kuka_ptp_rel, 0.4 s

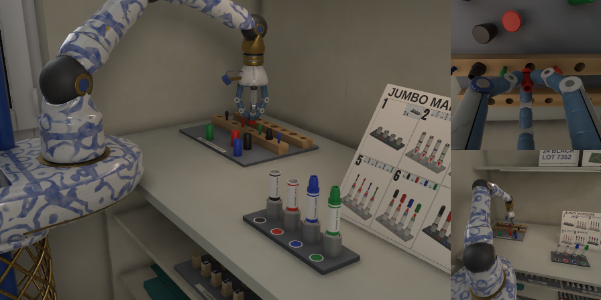R joints -24 49 -31 77 27 62 -69, 613 63 88, -1 2 -100, 53 85 1, 12, tips 0 -12 146, 13 8 147, -13 7 146. Torso joints 490. Base. Camera -291 -1138 522, 53 78 -34, 83 -56 -1

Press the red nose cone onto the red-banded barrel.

PTP_REL {A1 4.11, A2 -9.55, A3 -1.47, A4 10.55, A5 -3.27, A6 -1.22, A7 -7.38}
GRIP(0.1)
SET_thumb({thumb_x 0.0, thumb_y 3.9, thumb_z -3.1})
SET_index({index_x -5.8, index_y -4.1, index_z -4.9})
SET_middle({middle_x 6.0, middle_y -3.1, middle_z -5.9})
